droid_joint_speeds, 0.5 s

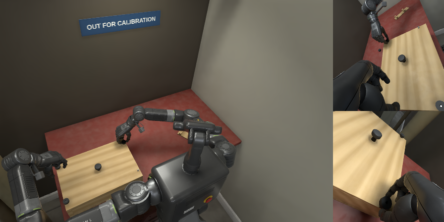R joints 77 9 -77 78 87 -62 -21, 470 119 961, 0 0 -100, 9 100 0, 15, tips 16 25 124, 15 67 125, 7 45 70, -10 43 61, -21 41 56. L joints 82 93 -63 91 124 -91 -61, 337 479 1102, 0 0 -100, -41 91 0, 28, tips 15 -17 124, 15 -77 126, 7 -43 74, -10 -40 66, -22 -39 60. Torso joints 318. Base. Camera -318 369 2026, 59 -41 -69, -49 -87 9

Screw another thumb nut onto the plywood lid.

[0.00, 0.00, 0.00, 0.00, 0.00, 0.00, 0.00, 0.94, -0.038, 0.019, -0.001, 0.035, -0.019, -0.001, 0.000, 0.000, 0.000, 0.000, 0.000, 0.000, 0.000, 0.000, 0.000, 0.00, 0.00, 0.00, 0.00, 0.00, 0.00, 0.00, 0.71, 0.000, 0.000, 0.000, 0.000, 0.000, 0.000, 0.000, 0.000, 0.000, 0.000, 0.000, 0.000, 0.000, 0.000, 0.000, 0.000, 0.000, 0.000, 0.000]
